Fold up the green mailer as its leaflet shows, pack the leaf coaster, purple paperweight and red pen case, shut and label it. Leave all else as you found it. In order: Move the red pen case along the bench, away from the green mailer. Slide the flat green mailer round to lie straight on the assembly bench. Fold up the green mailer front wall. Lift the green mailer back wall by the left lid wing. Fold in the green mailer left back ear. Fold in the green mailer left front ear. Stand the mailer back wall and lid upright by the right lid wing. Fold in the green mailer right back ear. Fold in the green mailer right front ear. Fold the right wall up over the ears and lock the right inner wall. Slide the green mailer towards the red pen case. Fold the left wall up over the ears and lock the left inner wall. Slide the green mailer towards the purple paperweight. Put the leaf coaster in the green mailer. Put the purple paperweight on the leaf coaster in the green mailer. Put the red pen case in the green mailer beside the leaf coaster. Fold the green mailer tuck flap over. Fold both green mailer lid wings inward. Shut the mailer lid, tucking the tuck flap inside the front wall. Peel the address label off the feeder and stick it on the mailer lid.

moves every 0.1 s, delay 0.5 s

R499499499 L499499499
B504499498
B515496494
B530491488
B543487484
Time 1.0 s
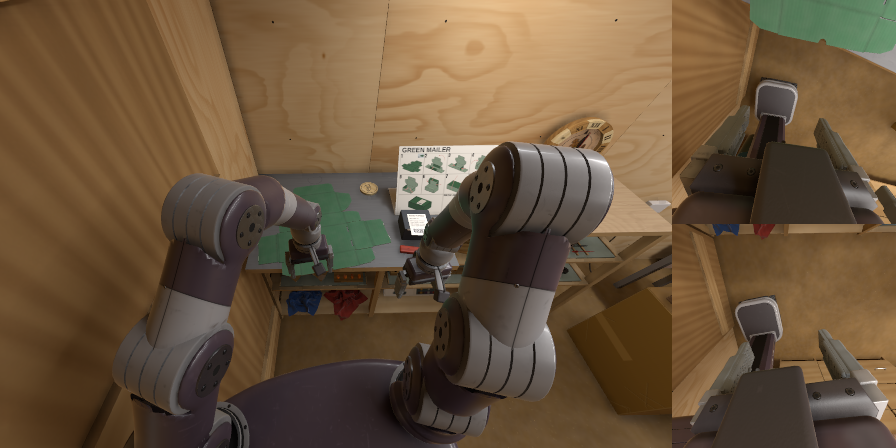C548 R556659330500600500598500520094e549542295 L485661346500600500598500520094e468555299

B552484480
B555484479
B553485480
B545487483
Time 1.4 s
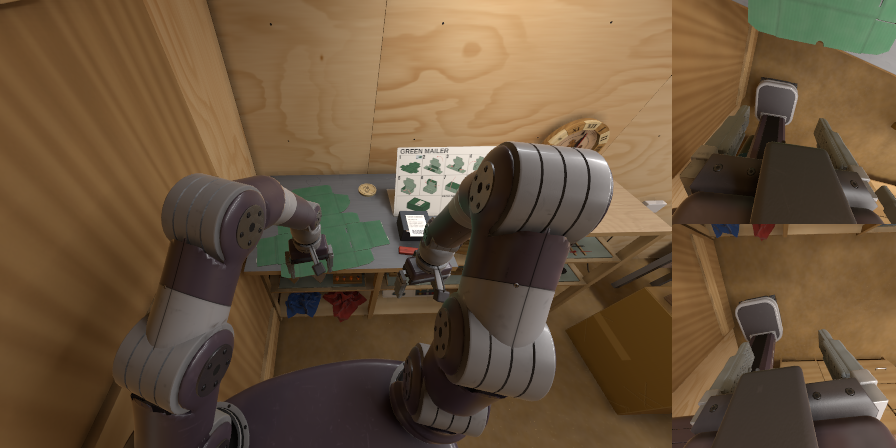C548 R556658332500600501598500520094e549542298 L485660348500600501598500520094e469555303

B532490487
B517495493
hold
hold
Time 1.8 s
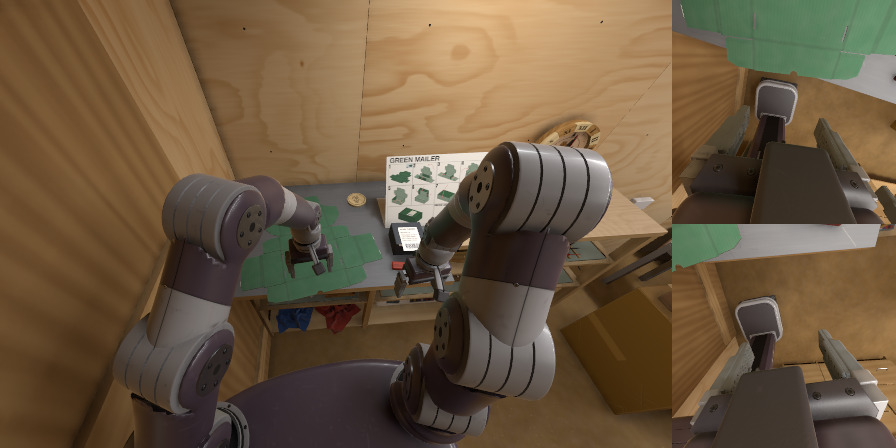C549 R556659330500600499598501520094e548542291 L485661346500600500598500520094e468555295

hold
hold
hold
hold
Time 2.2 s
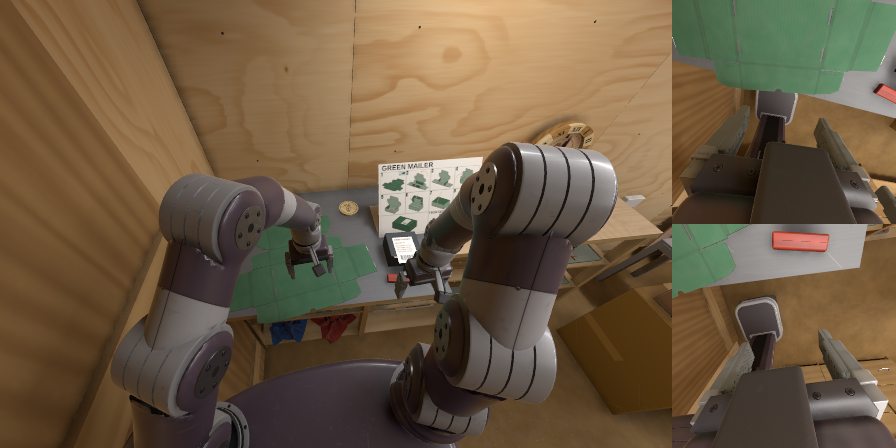C549 R556659329499600500598501520094e548541292 L485661345500600500598500520094e468554296

hold
hold
hold
hold
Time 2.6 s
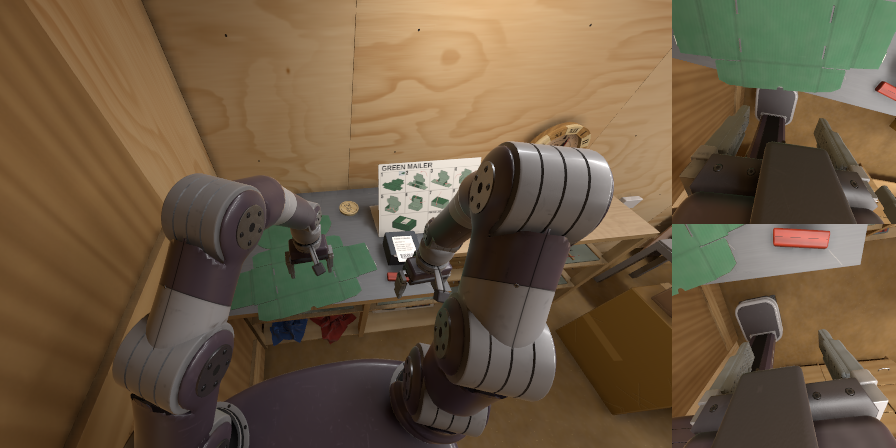C548 R556658331500600500598500520094e549542296 L485660347500600500598500520094e469555300

hold
R499504500e500504500 L499504500e500505500
R499510499e500511500 L499510499e500511500
R499517498e500518500 L499517498e500518500
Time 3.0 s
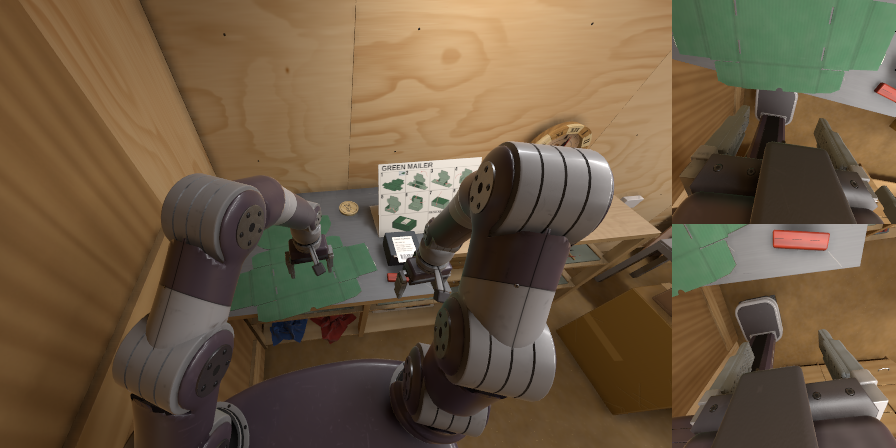C548 R556659330500600500598500520094e549542295 L485661346500600500598500520094e468555299

R500523498e501522502 L500523498e501522501
R500527499e501525505 L500527498e501525503
R499524499e501523503 L499524499e501523502
R499521499e500521500 L499521499e500522500
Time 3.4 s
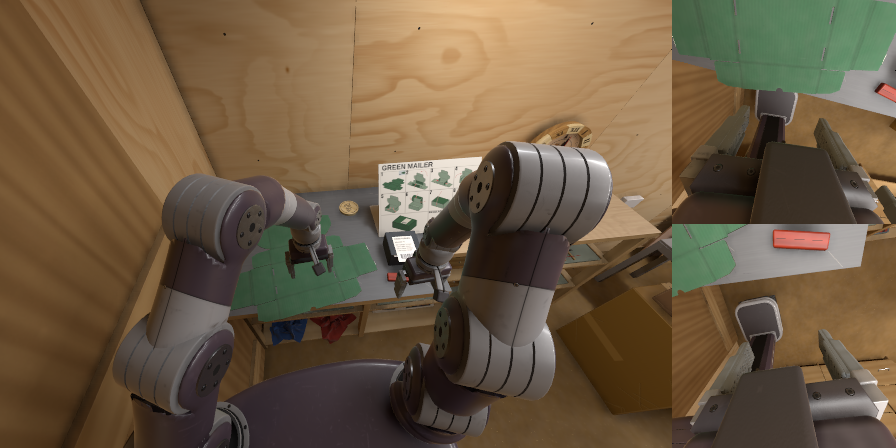C548 R556659331500600500598500520094e549542295 L485661346500600500598500520094e468555299

R499520498e500521500 L499520499e500522500
R499520498e500521500 L499520498e500522500
R499519499e500521499 L499520498e500521500
R500520499e500522499 L499520499e500521500
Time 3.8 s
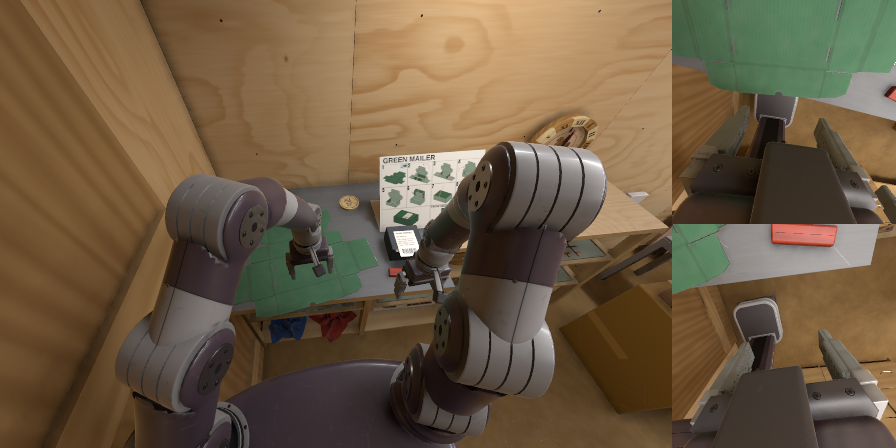C548 R556661331500600500598500520094e549541297 L485662346500600500598500520094e469555300

R500520499e500521500 L500520499e500522500
R499521499e500522500 L500521499e500522500
R499518499e499521497 L500518499e500521499
R499512499e499517494 L499513499e499517497
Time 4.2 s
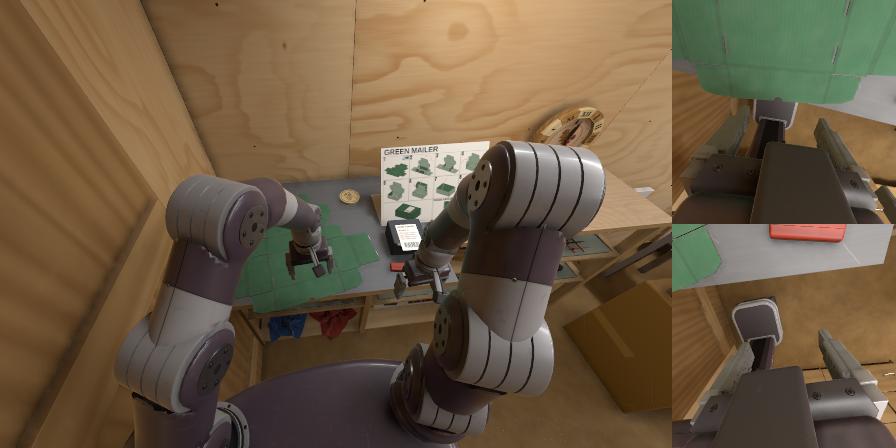C548 R556660331500600500598500520094e549542297 L485662346500600500598500520094e469556300

hold
hold
hold
hold
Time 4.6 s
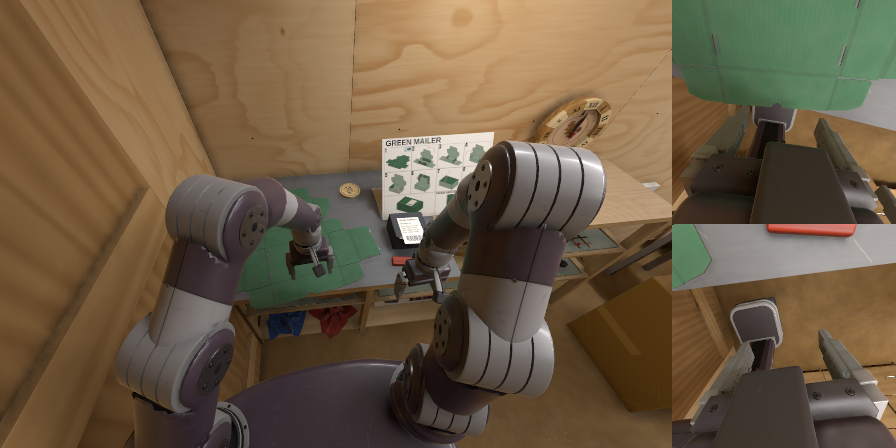C548 R556660330500600500598500520094e549541297 L485662346500600500598500520094e469555300

hold
R496500506504509498496 L493501502503506500495
R493500515507519496491 L485502506505513500488
R489499523510528495500 L478503510508519500500
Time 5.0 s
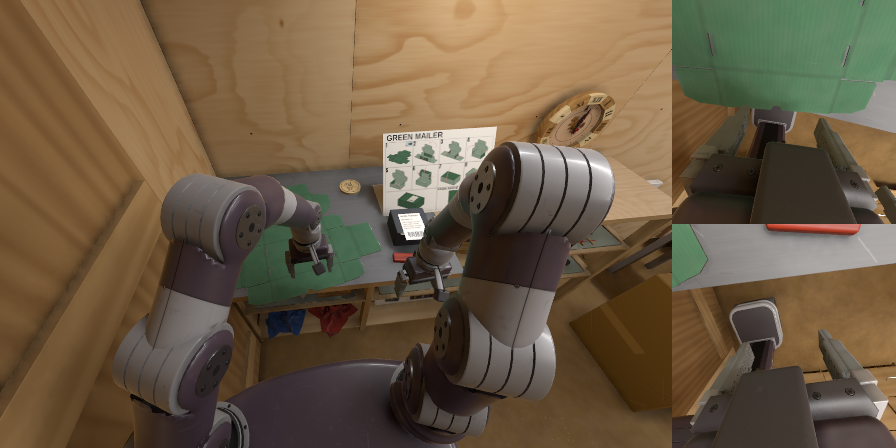C548 R556658331500600500598500520094e549542295 L485660346500600500598500520094e468555299

R488499527513533494494 L474504512510521500489
R487499528514535494500 L469504515512517500500
R487498528514536494494 L463505518514510500484
R488498528514537494500 L455506523517500499500
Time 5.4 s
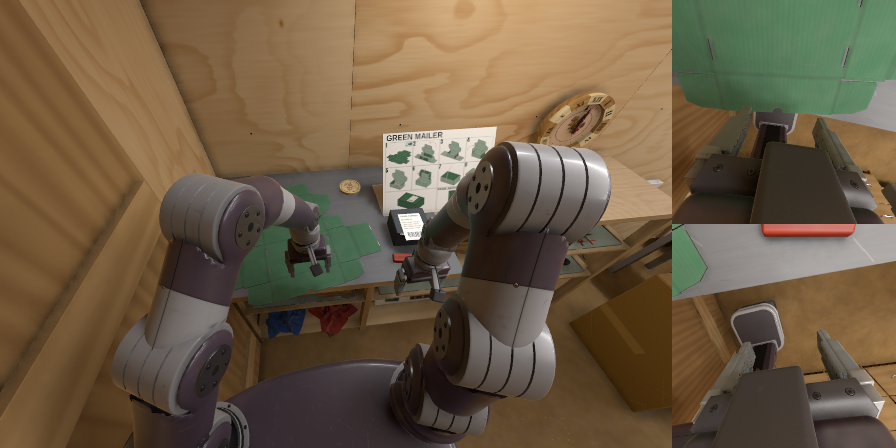C548 R555659333502600503599498512085e548542295 L483661347500600503599500514082e468555299

R489498527514535494494 L451506526519492499483
R491498521512528495500 L456505523517489500500
R494498515509521496500 L465504517513491500500
R496499511507516497500 L470502514511492500500
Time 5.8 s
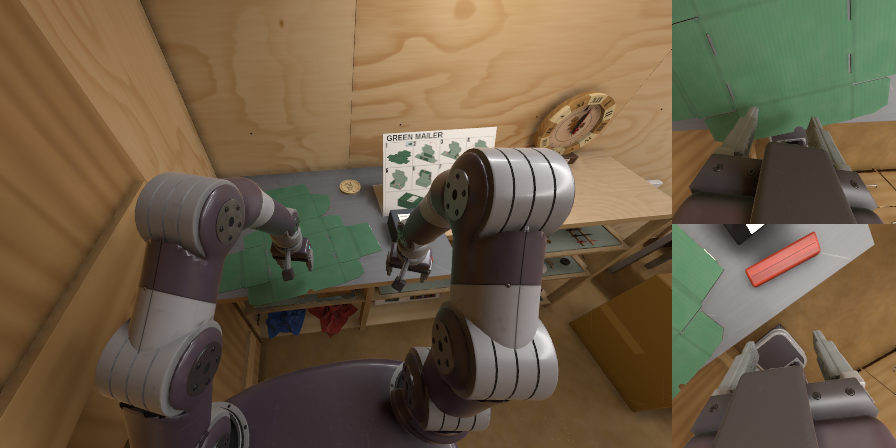C548 R550659345517597517591491459073e542545297 L470663354503598520599500487055e460554299

R496499510506515498500 L469502515511492500483
R496499509505515498500 L459504519513493501500
R496499508505513497500 L447506524514494501479
R497499506504508498500 L443508526511498500500
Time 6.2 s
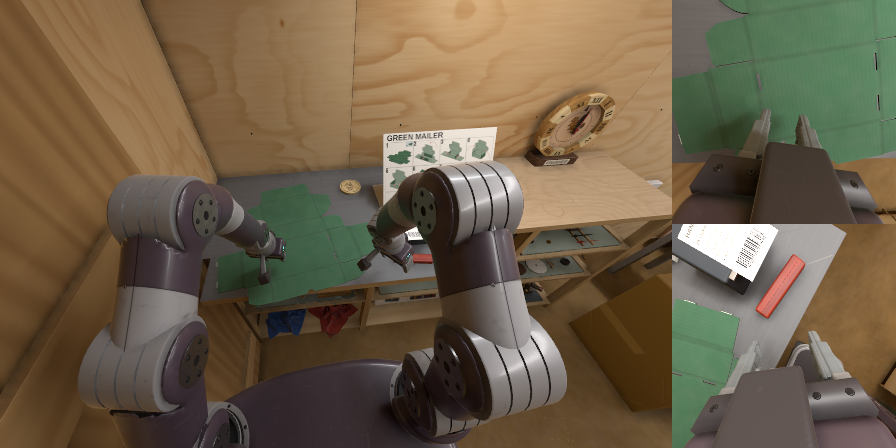C548 R546658354532592522568494427067e538550299 L454666363501592540600501497038e454555301

L446507525508502500500
R500499499500501500500 L458506518505503500500
L471504511503503500500
L484501506
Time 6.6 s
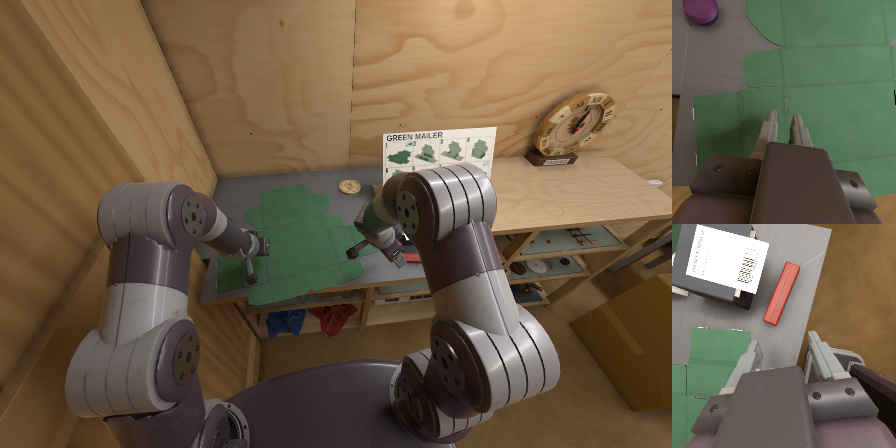C548 R544658359540589521550498413067e534553303 L439668371496584554600500506007e446559303

hold
hold
hold
hold
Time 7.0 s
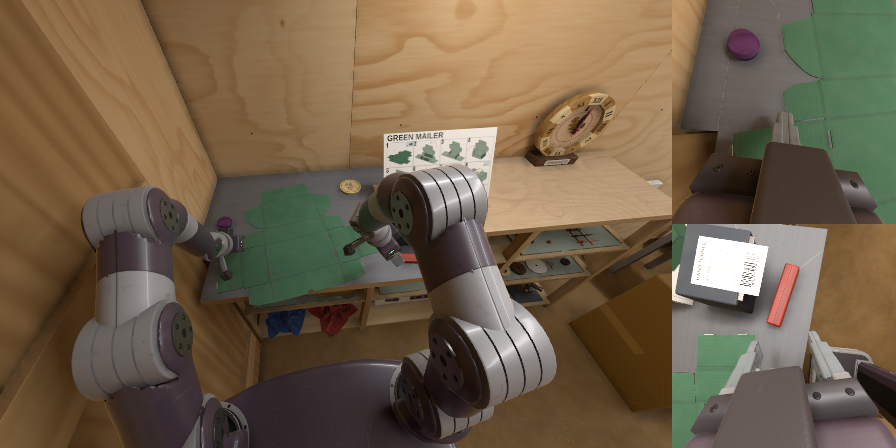C549 R544658360542588521545500411067e533555304 L419671380499578563600499503000e431568308

hold
L501498499
R500499498
hold
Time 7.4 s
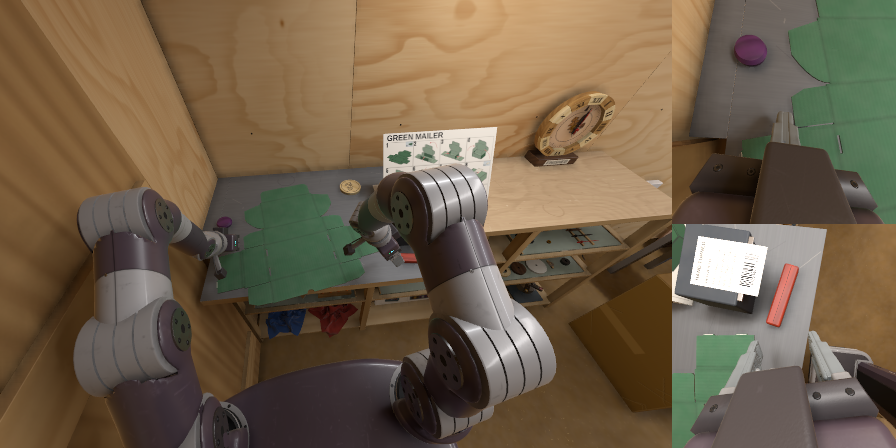C548 R544658360542588521545500411067e533555304 L417671381499578563600500503000e430568309

hold
R501499499
hold
R506505503501503499500
R511513508502508496497
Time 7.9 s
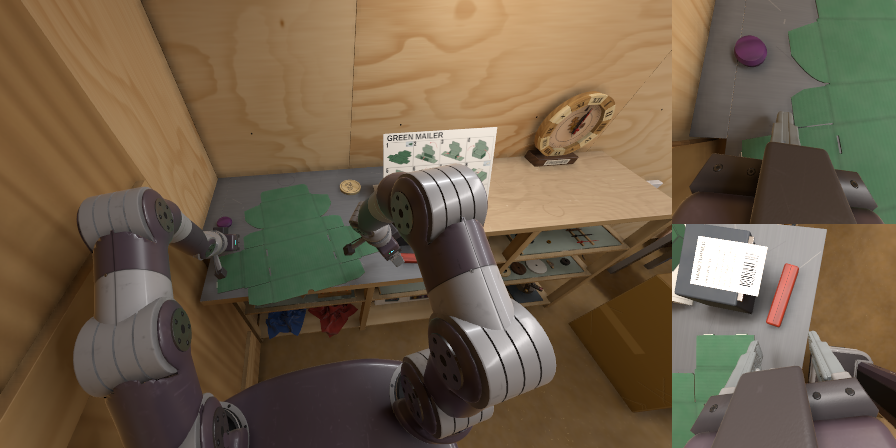C549 R544658360542588521545500411067e533555304 L417671381498578563600500503000e430568308

R517521513502512494500
R520524516503513494500
R521524514503512494500 L500499500
R520522511502509495500
R518519507502505497500
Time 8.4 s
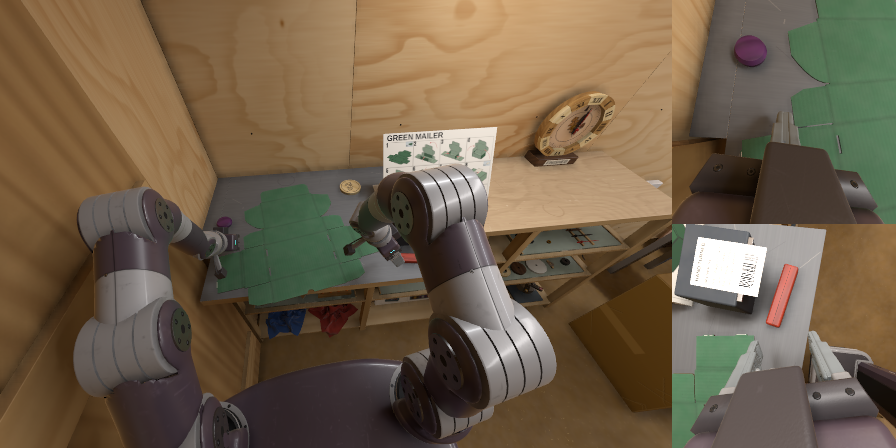C548 R546659361544588520543500410066e532557307 L417671381498578563600500503000e430568309

R516515504
R512511502501500500500
R508507501
R504503500
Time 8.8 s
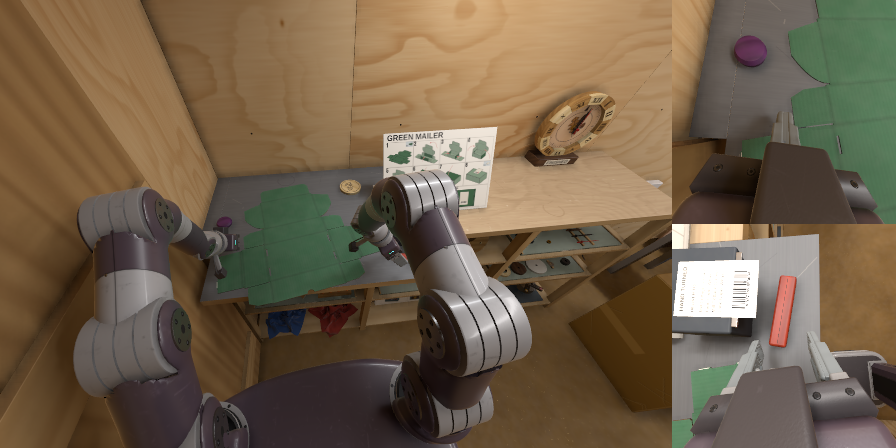C549 R552668366553584515528499404064e532565316 L417671381498578563600500503000e430568308

R502501499
hold
R500499499500500500495
hold
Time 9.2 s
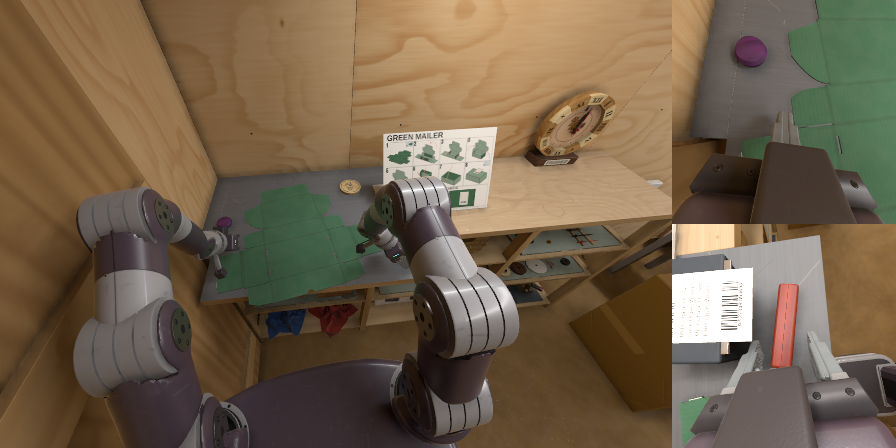C549 R559676369556582513523500403064e534572321 L417671381498578563600500503000e430568308

R500499499500500500495
hold
R501499499500500500495
hold
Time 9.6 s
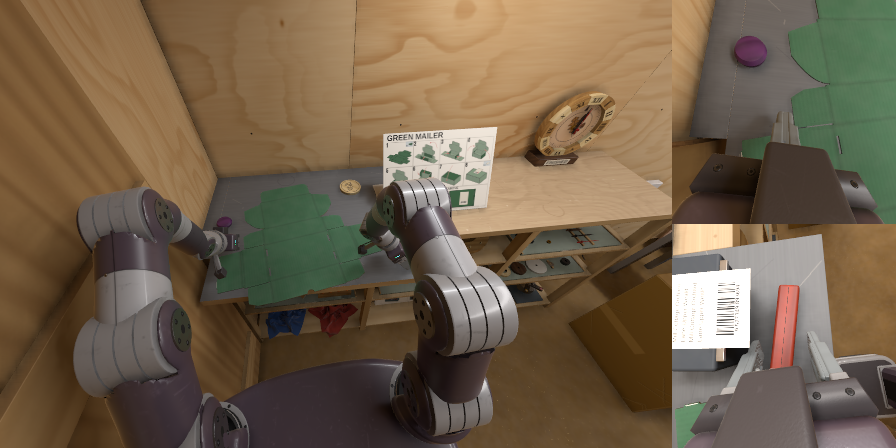C549 R560676369556582513523500403061e535573321 L417671381498578563600500503000e430568308

R500499499500500500495
hold
R500499499501500500495
hold
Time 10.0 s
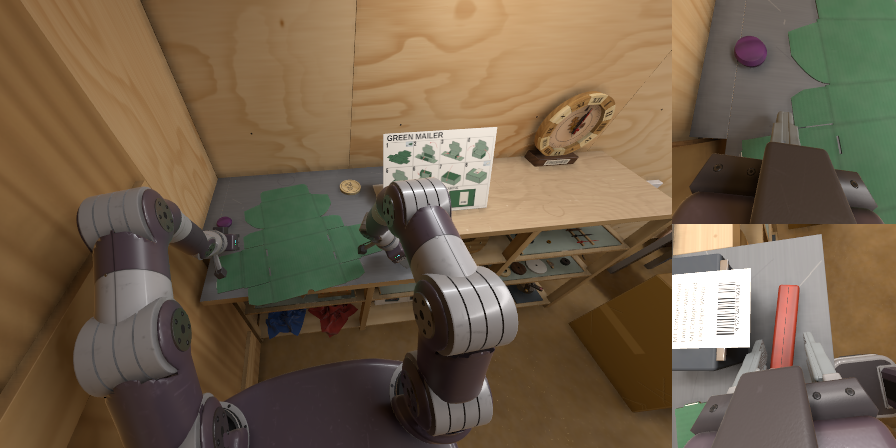C549 R560676369556582513523500403054e534573321 L417671381498578563600500503000e430568308

R500499499500500500495
hold
R500500499500500500495
hold
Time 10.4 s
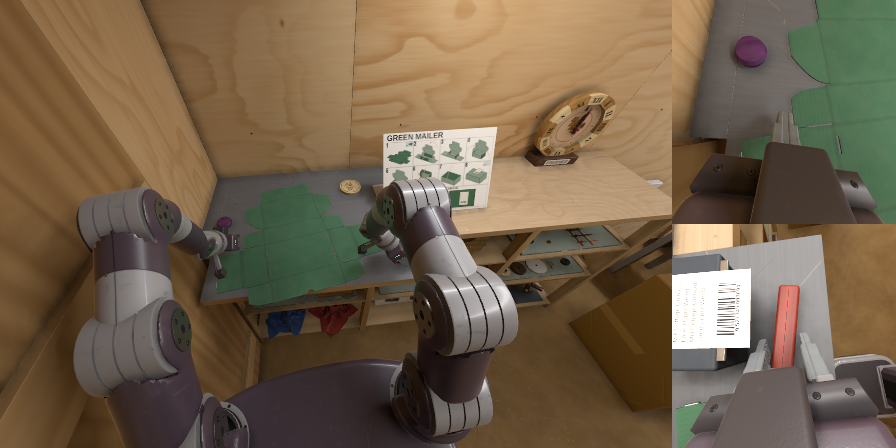C549 R560676369556582513523500403044e534573321 L417671381498578563600500503000e430568308

R501499499500500500495
hold
hold
hold
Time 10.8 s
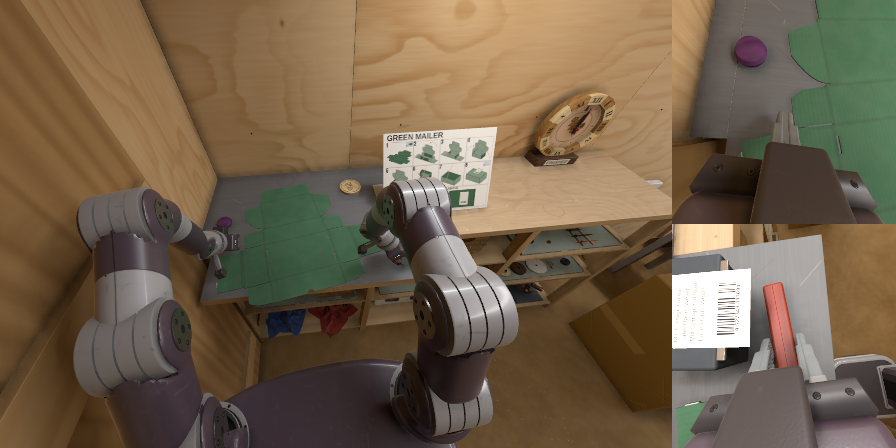C549 R560676369556582513523500403034e534573321 L417671381498578563600500503000e430568308

R503495493500498503500
R507490488499494506500
R512484485496488509500
R518480485494482511500
R523478489492476513500
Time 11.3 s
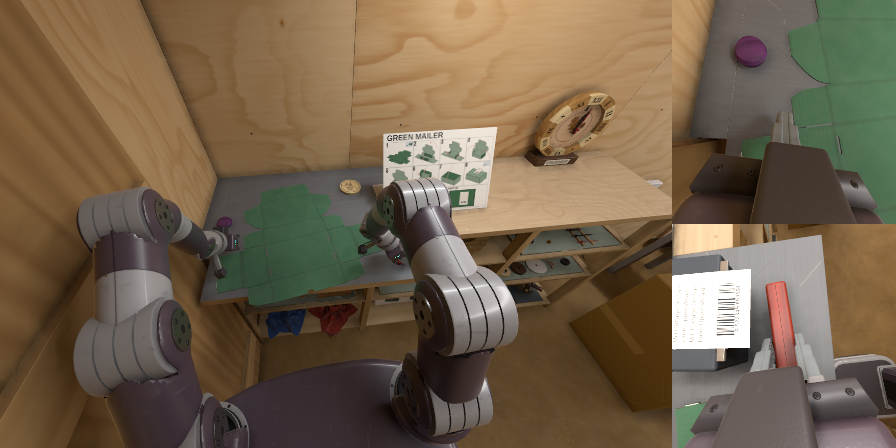C549 R560676369556582513523500403031e534573321 L417671381498578563600500503000e430568308

R526478494491471514500
R526483498492470511500
R525489501493472508500
R524494502494471506500
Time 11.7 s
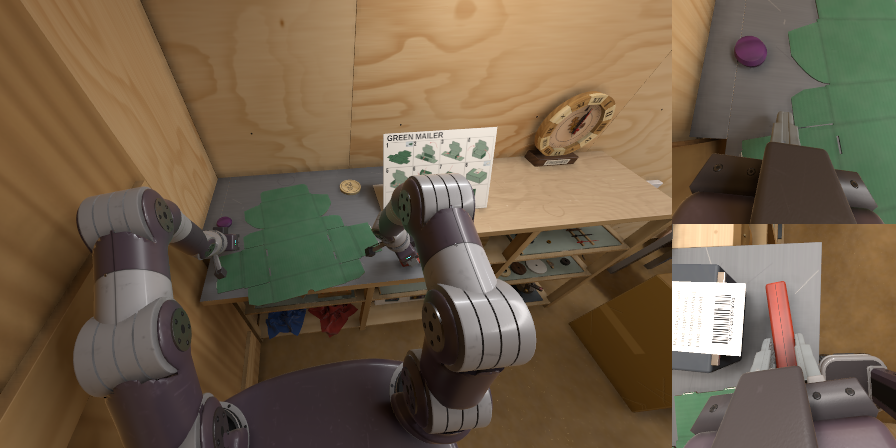C549 R563672365546587517535500406031e539566316 L417671381498578563600500503000e430568308

R526497504496467504500
R525502505500465501500
R522506506505468499500
R520509506509471498500
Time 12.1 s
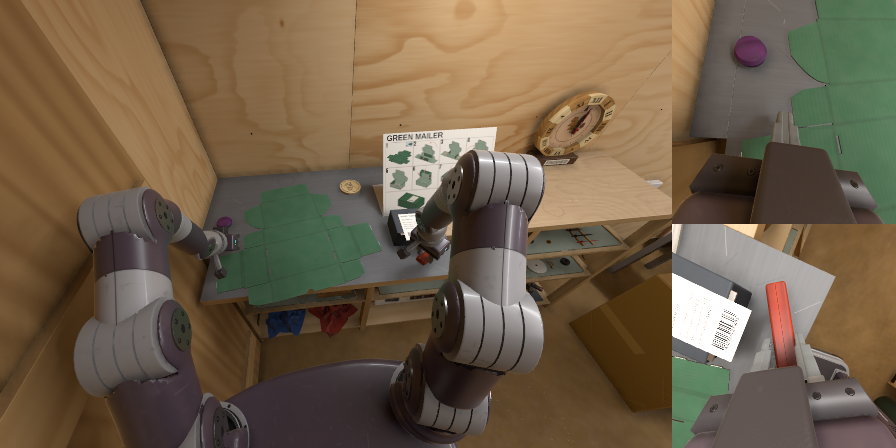C548 R575664363519596520573499431031e554552311 L417671381498578563600500503000e430568309

R516511505513476497500
R512512504515480497500
R509513503516482498500
R506515502516485499500
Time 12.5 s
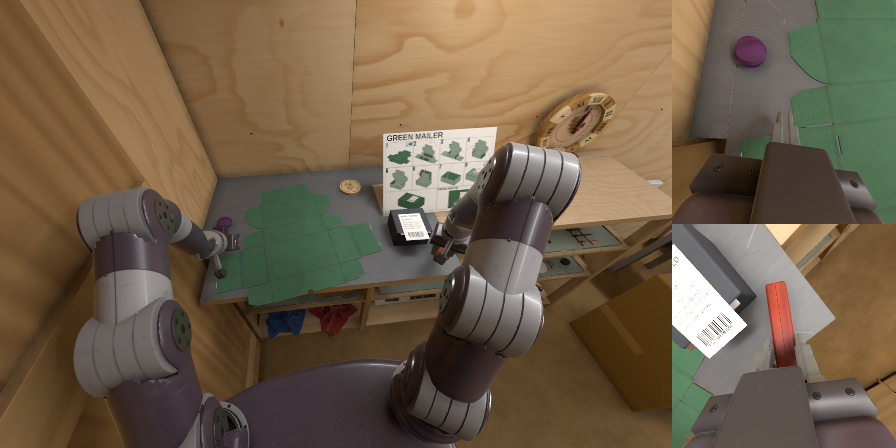C549 R584664365507597523594501466031e562553312 L417671381498578563600500503000e430568308

R503517502515488500500
R501513501511493500500
R500507500506497500500
R499503499
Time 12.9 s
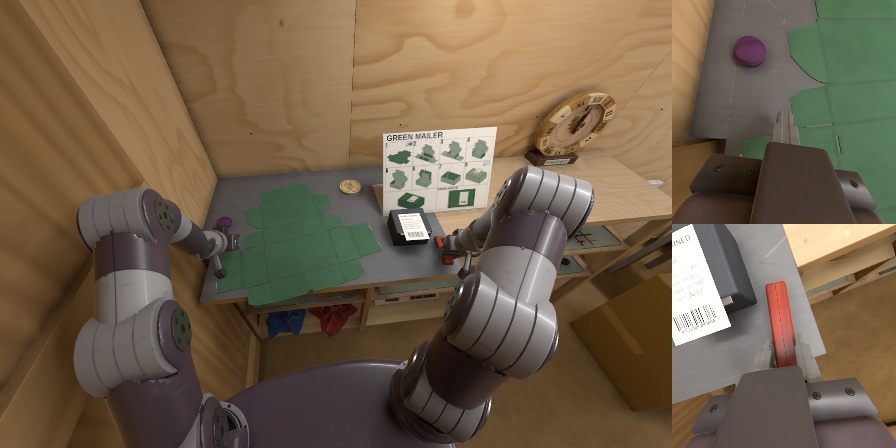C549 R590670368499591541600502498031e569560309 L417671381498578563600500503000e430568308

hold
hold
hold
R498500499500500500515
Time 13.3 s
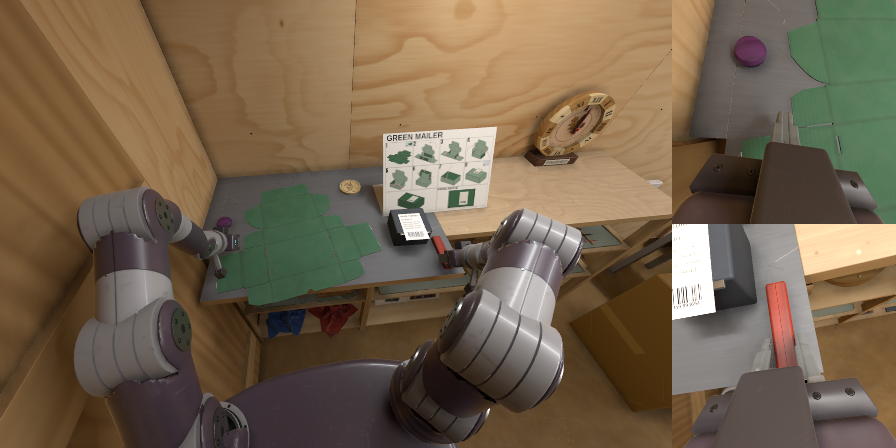C548 R592676369493582556599501512031e571573302 L417671381498578563600500503000e430568309

hold
hold
hold
R500493497
R500483494
